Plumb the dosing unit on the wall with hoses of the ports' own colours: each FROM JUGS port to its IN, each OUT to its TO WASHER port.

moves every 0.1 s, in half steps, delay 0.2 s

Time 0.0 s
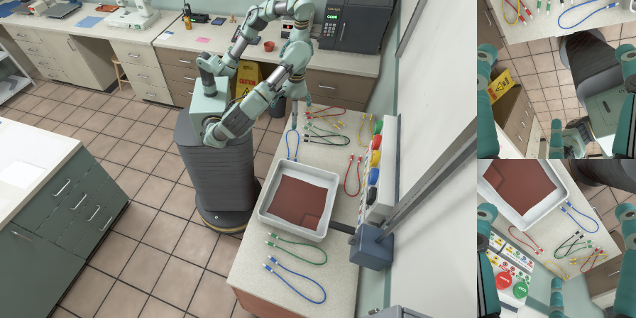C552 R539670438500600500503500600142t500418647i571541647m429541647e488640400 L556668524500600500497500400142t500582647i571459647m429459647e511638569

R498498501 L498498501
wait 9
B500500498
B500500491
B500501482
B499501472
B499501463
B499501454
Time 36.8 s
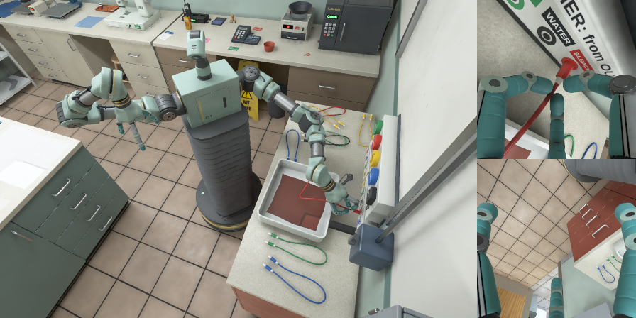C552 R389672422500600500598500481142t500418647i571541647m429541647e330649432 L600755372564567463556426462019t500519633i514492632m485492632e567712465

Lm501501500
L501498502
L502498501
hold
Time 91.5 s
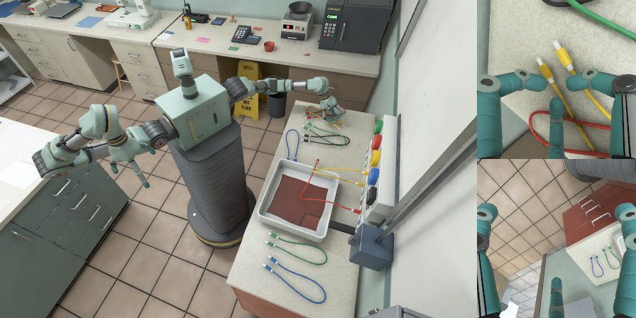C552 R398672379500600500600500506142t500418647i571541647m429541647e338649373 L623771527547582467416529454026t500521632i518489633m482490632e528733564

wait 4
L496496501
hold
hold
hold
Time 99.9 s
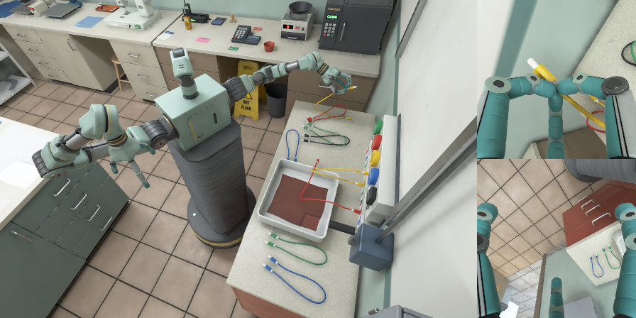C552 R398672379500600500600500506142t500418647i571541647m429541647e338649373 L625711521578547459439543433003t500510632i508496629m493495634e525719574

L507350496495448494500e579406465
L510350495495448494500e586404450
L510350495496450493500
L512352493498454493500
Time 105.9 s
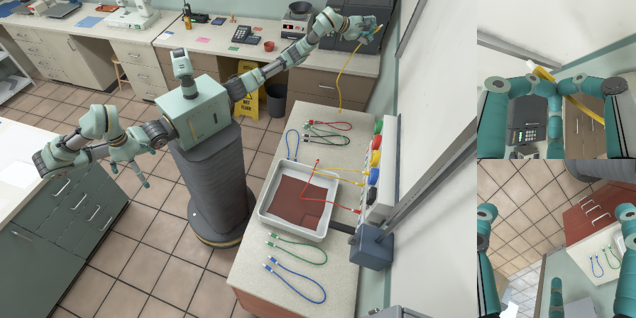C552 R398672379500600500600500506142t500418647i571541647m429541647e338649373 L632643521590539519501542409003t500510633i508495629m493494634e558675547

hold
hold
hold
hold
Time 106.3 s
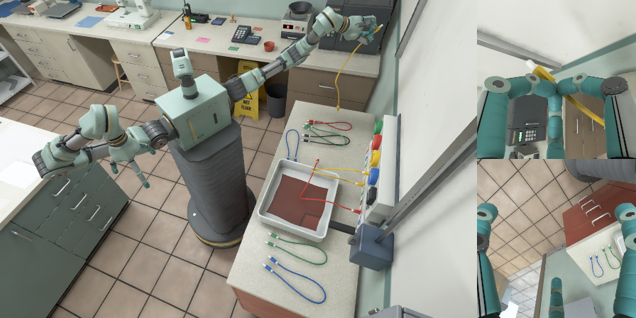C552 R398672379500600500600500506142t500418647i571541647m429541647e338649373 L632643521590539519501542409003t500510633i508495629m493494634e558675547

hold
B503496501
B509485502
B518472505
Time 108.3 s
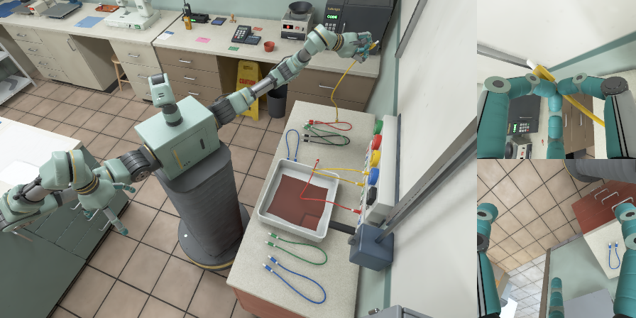C552 R389672338500600500600500510142t500418647i571541647m429541647e330649330 L617643489589539522505542409003t500510633i508495629m493494634e543675512

hold
Li500500501
hold
hold
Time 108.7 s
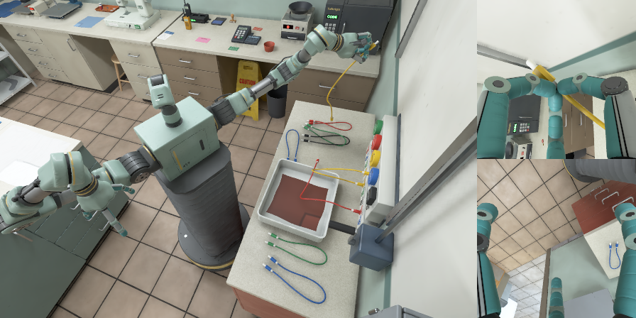C552 R389672338500600500600500510142t500418647i571541647m429541647e330649329 L617643489589539522505542409003t500510633i508495629m493494634e543675512

hold
L496496501
hold
hold
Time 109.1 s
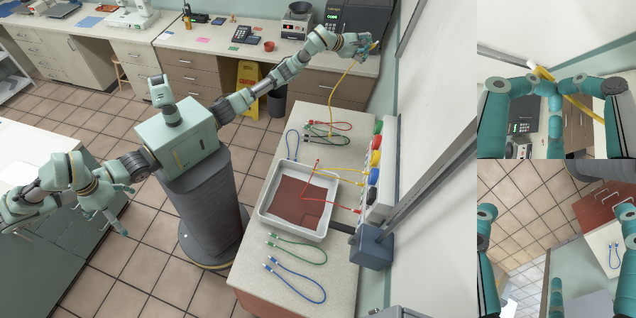C552 R389672338500600500600500510142t500418647i571541647m429541647e330649329 L617643489589539522505542409003t500510633i508495630m493494634e543675512

hold
hold
hold
hold
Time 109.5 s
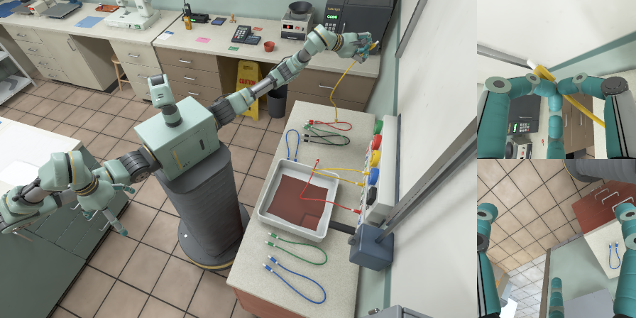C552 R389672338500600500600500510142t500418647i571541647m429541647e330649329 L617643489589539522505542409003t500510633i508495630m493494634e543675512

hold
hold
hold
hold
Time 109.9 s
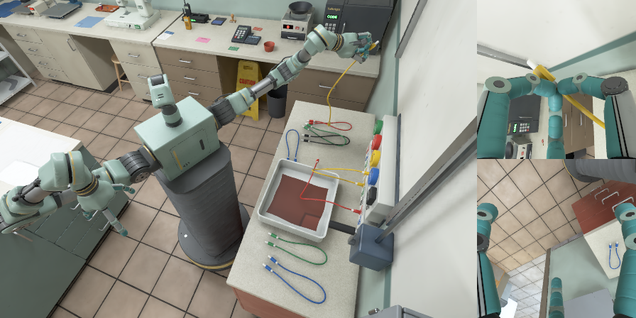C552 R389672338500600500600500510142t500418647i571541647m429541647e330649329 L617643489589539522505542409003t500510633i508495630m493494634e543675512

hold
hold
hold
hold
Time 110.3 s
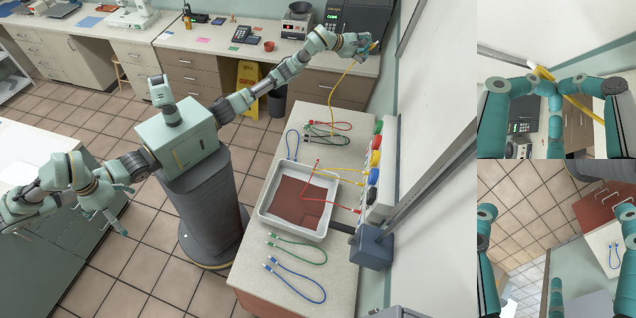C552 R389672338500600500600500510142t500418647i571541647m429541647e330649329 L617643489589539522505542409003t500510633i508495630m493494634e543675512

hold
hold
hold
hold
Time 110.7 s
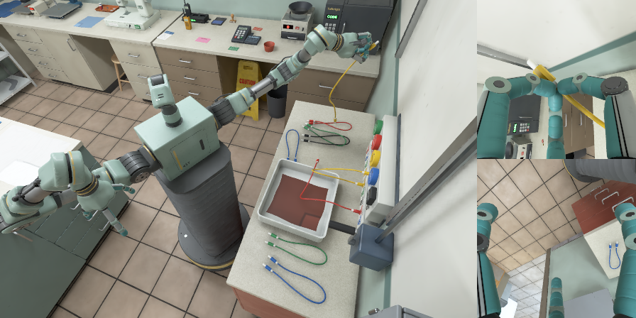C552 R389672338500600500600500510142t500418647i571541647m429541647e330649329 L617643489589539522505542409003t500510633i508495630m493494634e543675512

hold
hold
hold
hold
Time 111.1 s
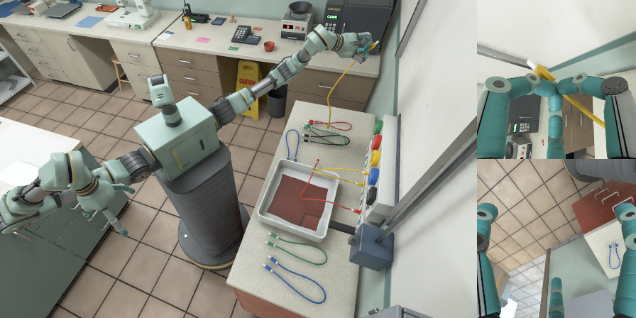C552 R389672338500600500600500510142t500418647i571541647m429541647e330649329 L617643489589539522505542409003t500510633i508495630m493494634e543675512

hold
hold
hold
hold
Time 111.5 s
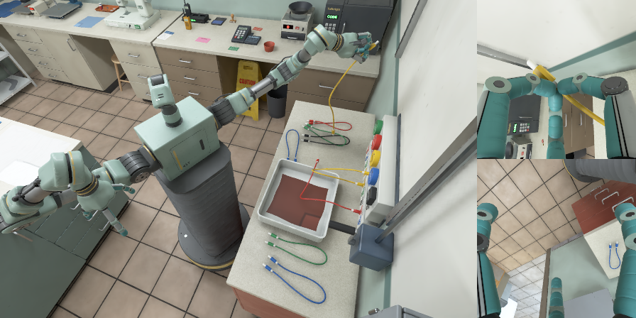C552 R389672338500600500600500510142t500418647i571541647m429541647e330649329 L617643489589539522505542409003t500510633i508495630m493494634e543675512

hold
hold
hold
hold
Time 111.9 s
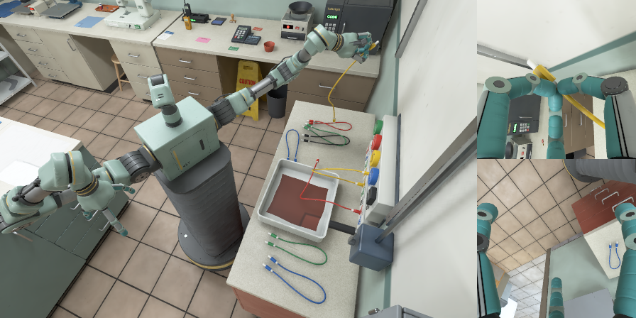C552 R389672338500600500600500510142t500418647i571541647m429541647e330649329 L617643489589539522505542409003t500510633i508495630m493494634e543675512

hold
hold
hold
hold
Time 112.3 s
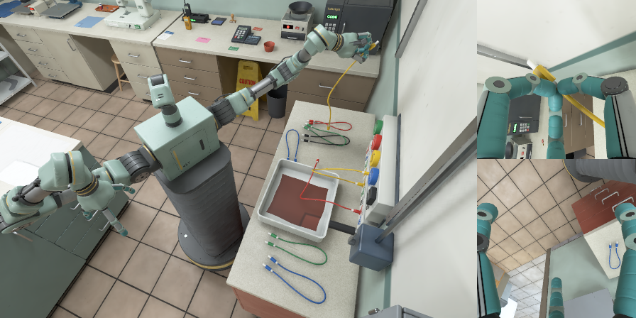C552 R389672338500600500600500510142t500418647i571541647m429541647e330649329 L617643489589539522505542409003t500510633i508495630m493494634e543675512

hold
hold
hold
hold
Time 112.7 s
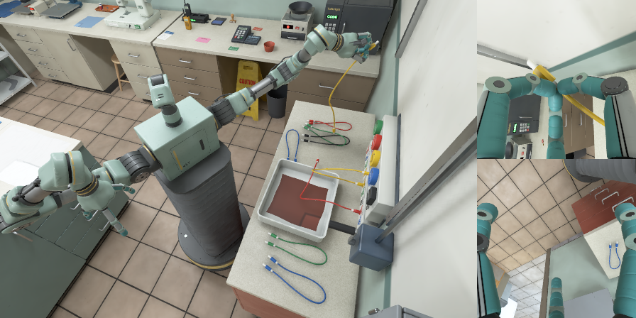C552 R389672338500600500600500510142t500418647i571541647m429541647e330649329 L617643489589539522505542409003t500510633i508495630m493494634e543675512

hold
hold
hold
hold
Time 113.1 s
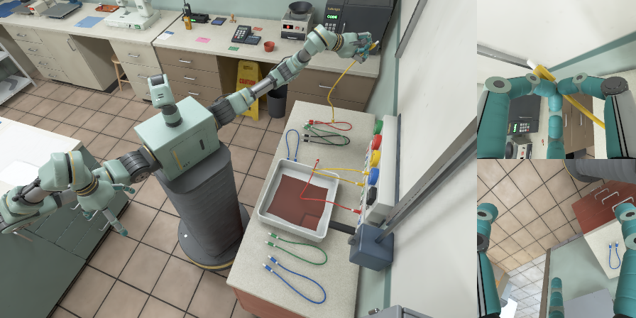C552 R389672338500600500600500510142t500418647i571541647m429541647e330649329 L617643489589539522505542409003t500510633i508495630m493494634e543675512

hold
hold
hold
hold
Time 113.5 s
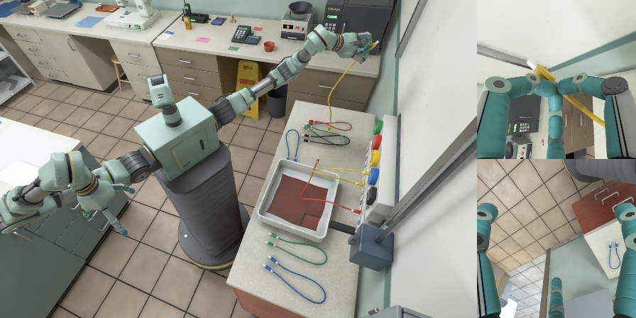C552 R389672338500600500600500510142t500418647i571541647m429541647e330649329 L617643489589539522505542409003t500510633i508495630m493494634e543675512

hold
hold
hold
hold
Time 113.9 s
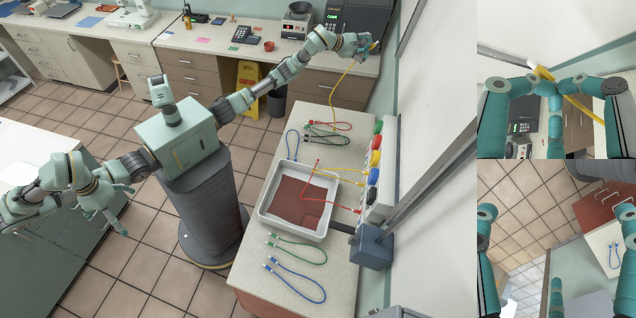C552 R389672338500600500600500510142t500418647i571541647m429541647e330649329 L617643489589539522505542409003t500510633i508495630m493494634e543675512

hold
hold
hold
hold
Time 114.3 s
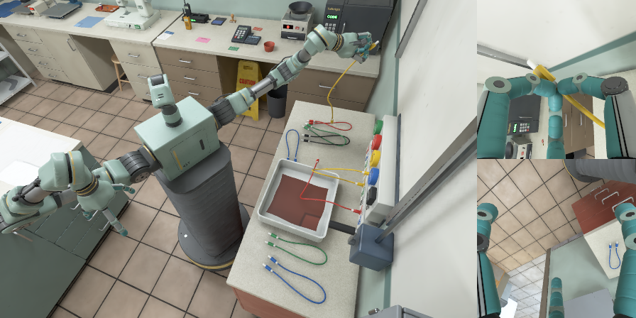C552 R389672338500600500600500510142t500418647i571541647m429541647e330649329 L617643489589539522505542409003t500510633i508495630m493494634e543675512

hold
hold
hold
hold
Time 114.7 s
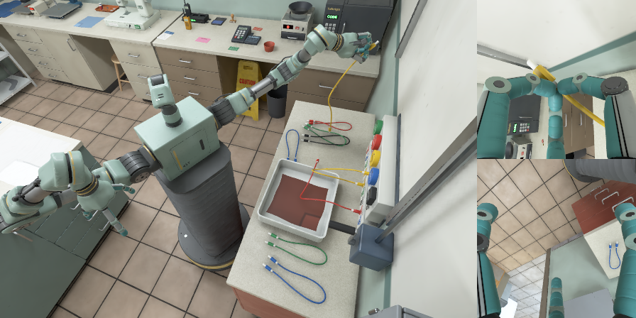C552 R389672338500600500600500510142t500418647i571541647m429541647e330649329 L617643489589539522505542409003t500510633i508495630m493494634e543675512

hold
hold
hold
hold
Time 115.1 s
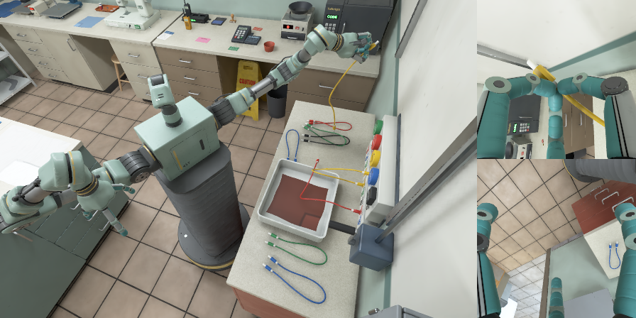C552 R389672338500600500600500510142t500418647i571541647m429541647e330649329 L617643489589539522505542409003t500510633i508495630m493494634e543675512

hold
hold
hold
hold
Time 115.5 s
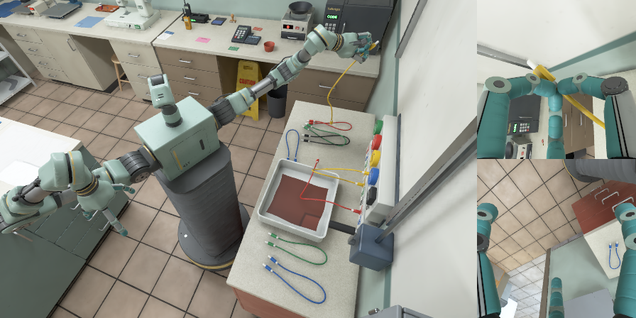C552 R389672338500600500600500510142t500418647i571541647m429541647e330649329 L617643489589539522505542409003t500510633i508495630m493494634e543675512

hold
hold
hold
hold
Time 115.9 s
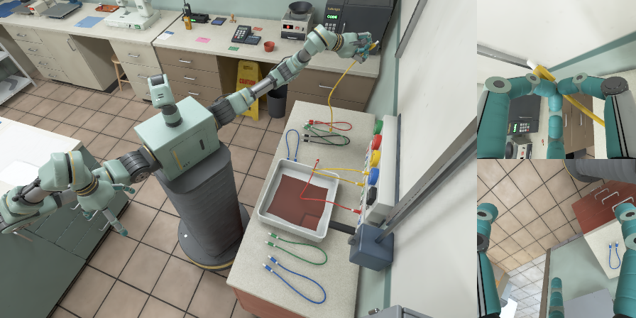C552 R389672338500600500600500510142t500418647i571541647m429541647e330649329 L617643489589539522505542409003t500510633i508495630m493494634e543675512

hold
hold
hold
hold
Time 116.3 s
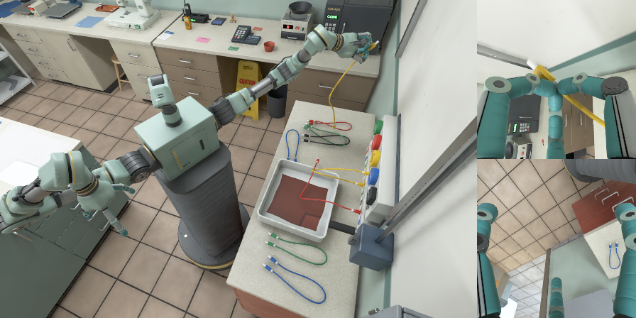C552 R389672338500600500600500510142t500418647i571541647m429541647e330649329 L617643489589539522505542409003t500510633i508495630m493494634e543675512

hold
hold
hold
hold
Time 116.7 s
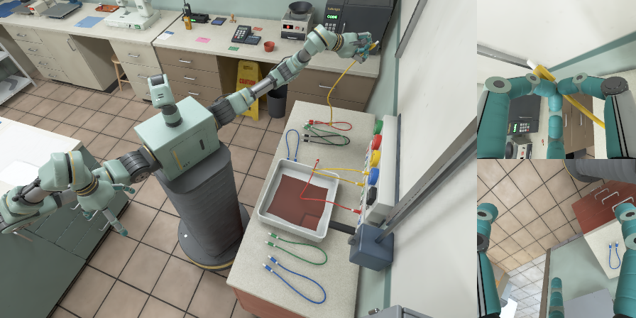C552 R389672338500600500600500510142t500418647i571541647m429541647e330649329 L617643489589539522505542409003t500510633i508495630m493494634e543675512

hold
hold
hold
hold
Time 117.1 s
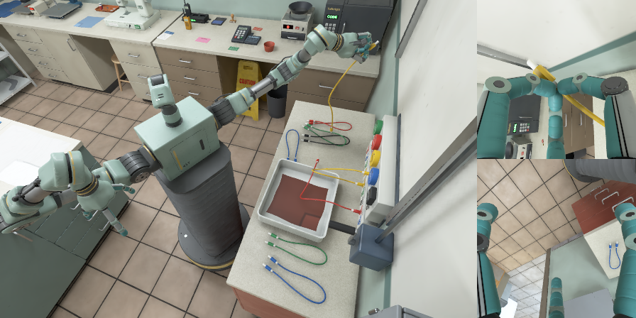C552 R389672338500600500600500510142t500418647i571541647m429541647e330649329 L617643489589539522505542409003t500510633i508495630m493494634e543675512

hold
hold
hold
hold
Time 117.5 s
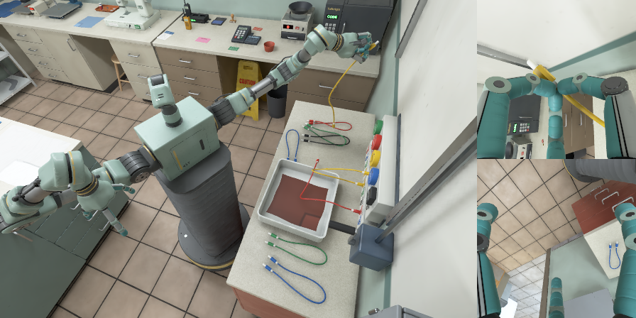C552 R389672338500600500600500510142t500418647i571541647m429541647e330649329 L617643489589539522505542409003t500510633i508495630m493494634e543675512

hold
hold
hold
hold
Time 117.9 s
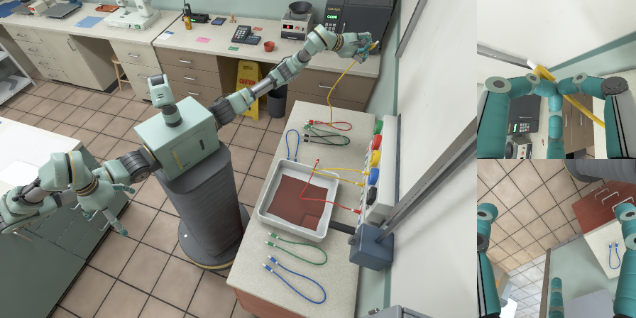C552 R389672338500600500600500510142t500418647i571541647m429541647e330649329 L617643489589539522505542409003t500510633i508495630m493494634e543675512

hold
hold
hold
hold
